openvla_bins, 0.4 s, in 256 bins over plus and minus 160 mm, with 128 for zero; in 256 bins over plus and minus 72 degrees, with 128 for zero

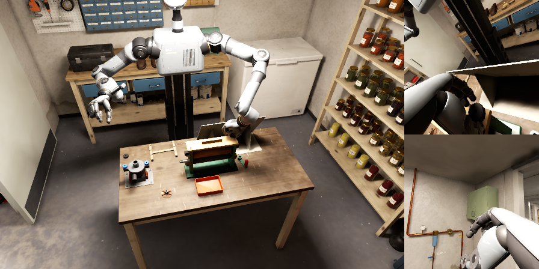R -433 -63 1167, 31 93 -19, -49 -2 -87, 19, tips 16 22 123, 26 70 125, 6 44 75, -13 40 67. L 175 -1 1567, 0 75 67, 85 36 -39, 40, tips 17 -18 123, 26 -75 124, 6 -75 124, -13 -41 67. Base. Camera 1288, 1 -75 -66

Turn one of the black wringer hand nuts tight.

128 128 128 128 128 128 50 128 128 128 128 128 128 128 128 128 128 128 128 128 129 127 128 71 77 107 128 128 128 128 128 128 128 128 128 128 128 128 128 128 128
